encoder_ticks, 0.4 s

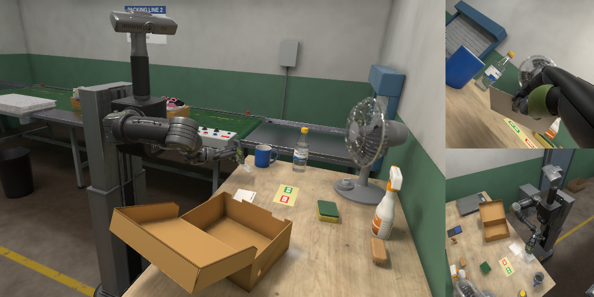R joints 99 6 55 123 -10 83 -58, 394 200 941, 62 40 -68, 57 36 74, 0, tips 16 47 112, 25 58 112, 6 58 113, -11 57 111, -28 56 99. Torso joints 763. Camera 735 -868 1427, -34 87 -36, 92 38 4
3171,2120,2676,3450,1935,2993,1394,0,16,47,112,25,58,112,6,58,113,-11,57,111,-28,56,99,763

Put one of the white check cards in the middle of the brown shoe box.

3319,2249,2840,3447,2300,2843,1232,0,21,73,97,22,44,107,6,52,111,-11,53,109,-27,57,99,761
